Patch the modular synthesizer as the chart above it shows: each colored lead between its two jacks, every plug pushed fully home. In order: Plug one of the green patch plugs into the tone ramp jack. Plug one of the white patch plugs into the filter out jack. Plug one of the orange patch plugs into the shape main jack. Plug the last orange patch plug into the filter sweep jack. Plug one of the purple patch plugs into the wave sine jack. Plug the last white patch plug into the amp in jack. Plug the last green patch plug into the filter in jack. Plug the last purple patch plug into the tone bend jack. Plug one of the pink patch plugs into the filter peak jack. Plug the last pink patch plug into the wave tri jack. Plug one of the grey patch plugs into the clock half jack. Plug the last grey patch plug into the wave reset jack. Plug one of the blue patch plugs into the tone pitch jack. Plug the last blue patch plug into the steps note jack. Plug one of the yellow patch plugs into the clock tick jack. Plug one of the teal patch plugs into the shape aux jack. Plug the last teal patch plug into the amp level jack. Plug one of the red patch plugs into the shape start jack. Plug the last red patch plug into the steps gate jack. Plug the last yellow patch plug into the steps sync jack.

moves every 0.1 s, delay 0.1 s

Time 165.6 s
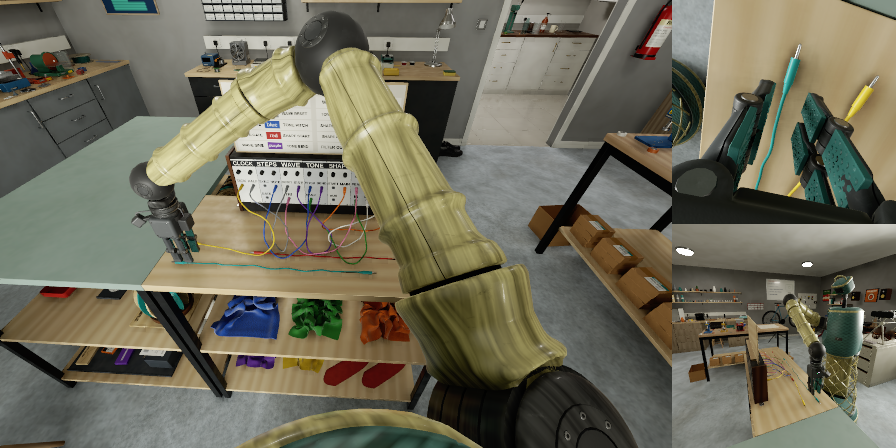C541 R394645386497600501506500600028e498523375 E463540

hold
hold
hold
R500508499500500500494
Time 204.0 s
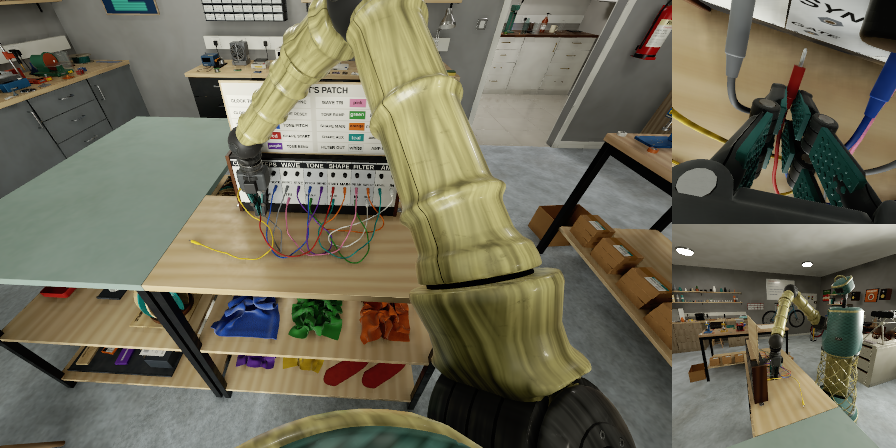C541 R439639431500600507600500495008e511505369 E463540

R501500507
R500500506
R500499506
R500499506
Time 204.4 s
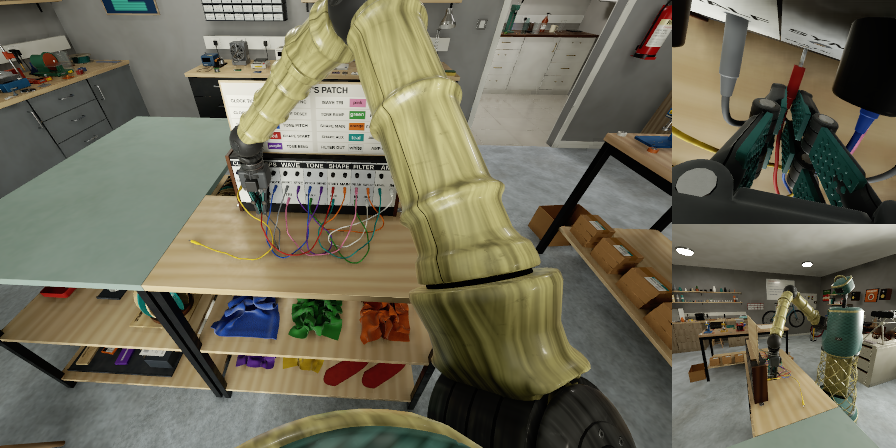C541 R439639433500600507600500495008e511506370 E463540

R501500505
hold
hold
hold
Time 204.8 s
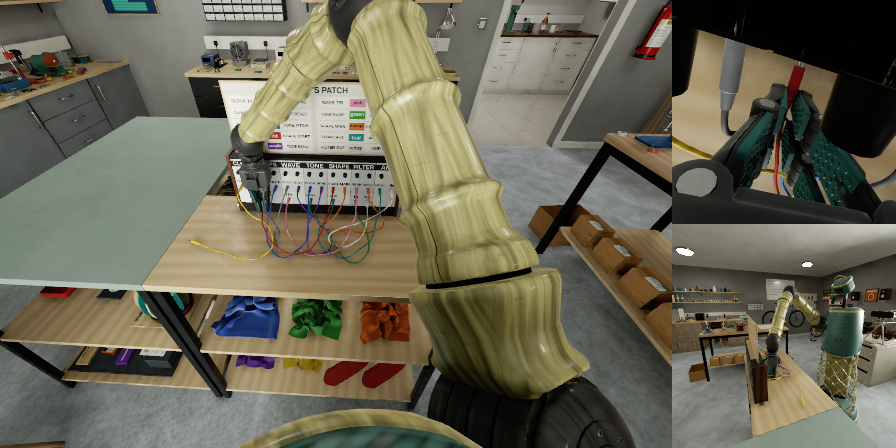C541 R439639435500600507600500495008e511507370 E463540

R500500503
R501500507
R501500508
R501501508501500500500
R501501507
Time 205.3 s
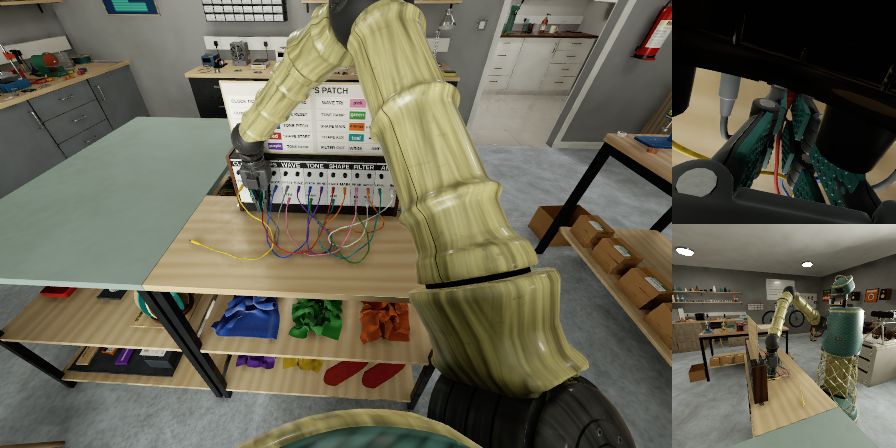C541 R439639437500600506600500495008e511508371 E463540

hold
hold
hold
R501501505
R501501507
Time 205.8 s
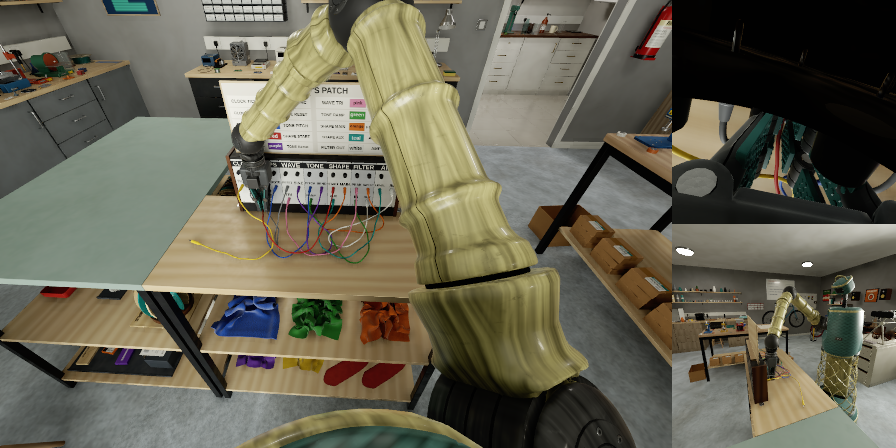C541 R439639437500600506600500496008e511508371 E463540

hold
hold
R501501503501500500520
R500498500
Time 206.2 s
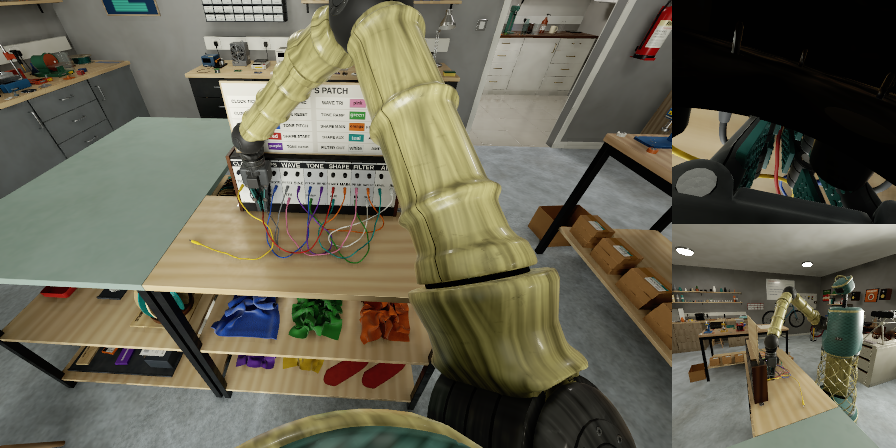C541 R439639437501600506600500496011e512508372 E463540

R499485495
R497469491
R493462486501497500500e509479487
R488465483500494500500
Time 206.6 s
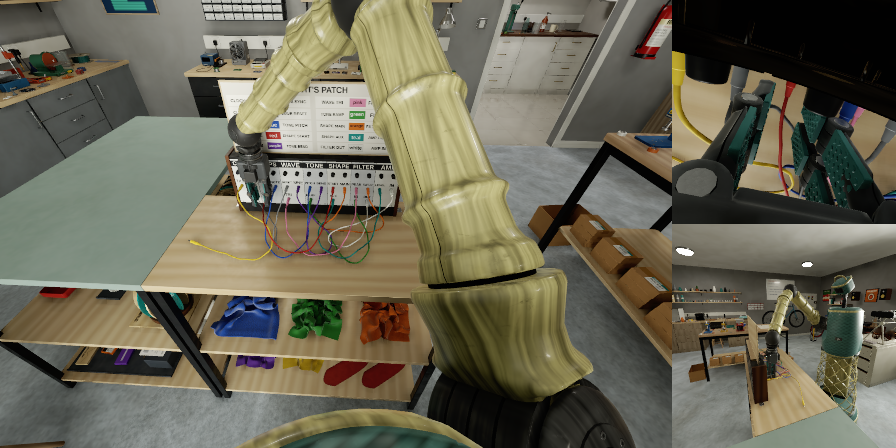C541 R438629434500600507600500497028e513501367 E463540

R482474480499489500500
R477481478499485500500
R470488474499480500500
R465493470498476500500e492503501
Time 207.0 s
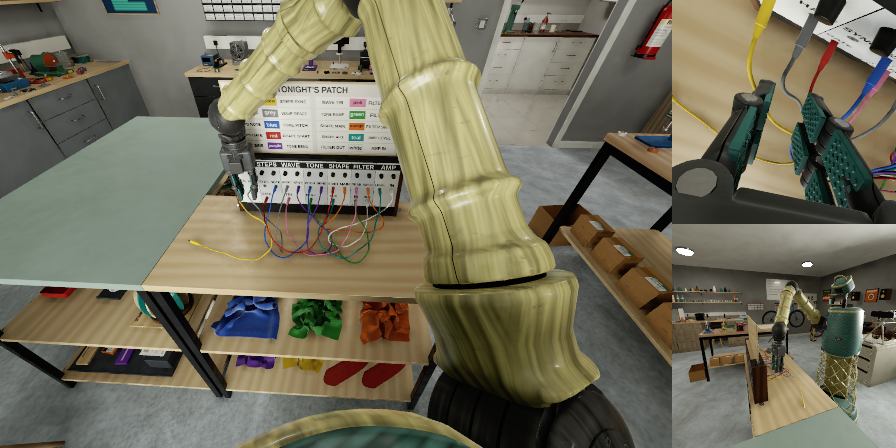C541 R428620424499600506598500519028e513497363 E463540

R458499465498472499500e487508503
R454501462498469499500e482510503
R454502462498469499500e479512502
R458502466499471499500e479513502
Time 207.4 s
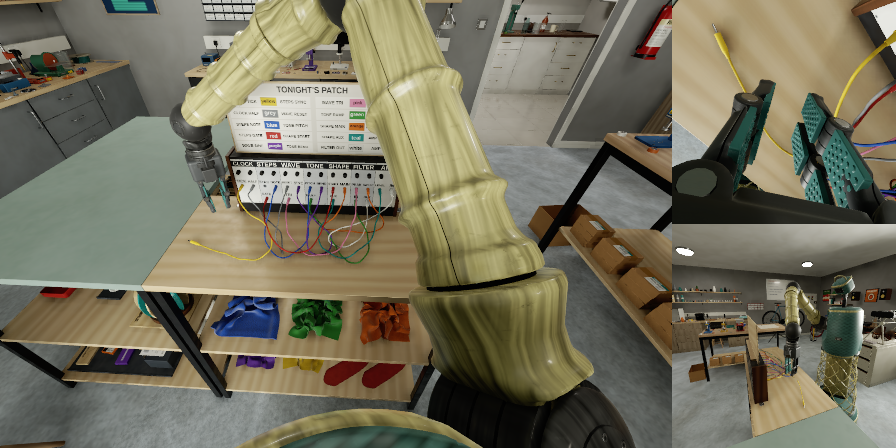C541 R410620408499600503581499559028e506501364 E463540

R465508474499476499500
R471513482499480500500
R478522490499482500500
R484527497499483500500
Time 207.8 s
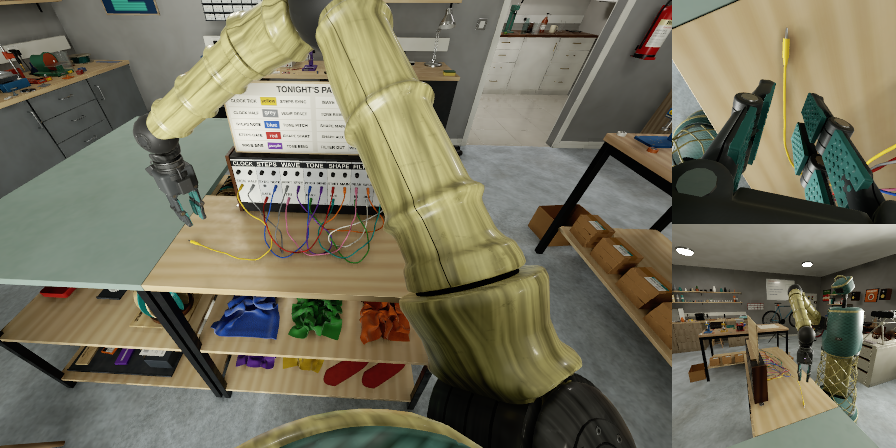C541 R397625400499600501557499582028e497508366 E463540

R491534505499484499500
R496538511500487499500e491531516
R499536512500492500500e494528514
R500529511500496501500
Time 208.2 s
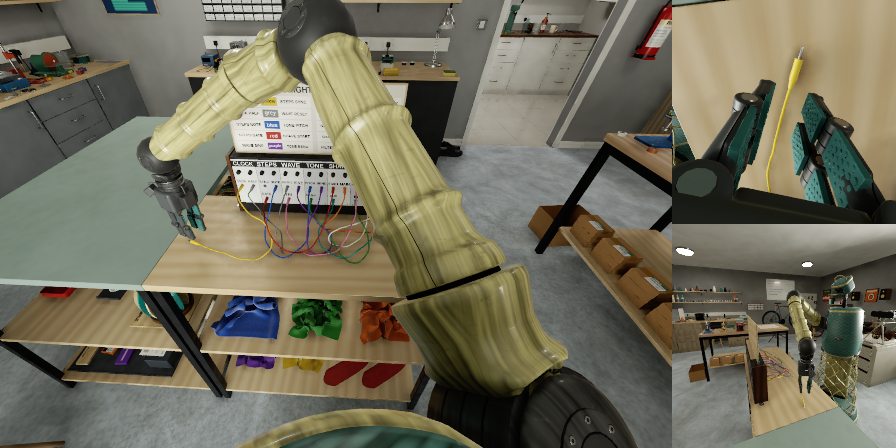C541 R394641403501600500540500591028e492520371 E463540

R501517506
R501506503
hold
hold
